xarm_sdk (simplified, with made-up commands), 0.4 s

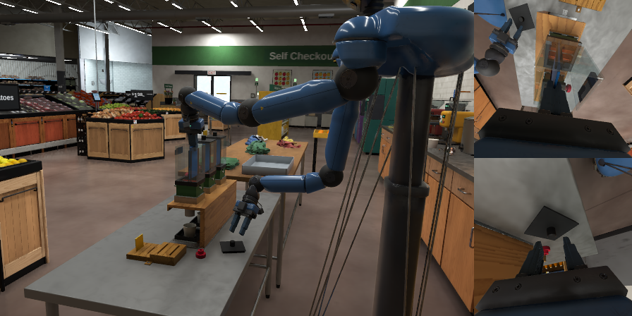R 480 -122 72, 24 57 -79, -92 39 0, 40. L 679 -138 409, 0 -30 -95, 100 -1 0, 3. Base. Camera 156 1254 634, 23 -96 -18, -97 -24 3
right.set_servo_cartesian([479.7, -122.1, 71.6, -179.9, 38.1, -112.8])
right.set_gripper_position(362)
left.set_servo_cartesian([679.4, -138.0, 409.0, -179.9, 17.6, 89.5])
left.set_gripper_position(25)
base.move(0.0, 0.0, 0.0)

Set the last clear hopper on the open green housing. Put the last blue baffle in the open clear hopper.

right.set_servo_cartesian([479.5, -121.9, 71.7, -179.9, 38.1, -112.8])
left.set_servo_cartesian([679.1, -137.3, 398.6, -179.9, 17.7, 89.6])
left.set_gripper_position(142)
base.move(0.0, -0.2, 0.0)
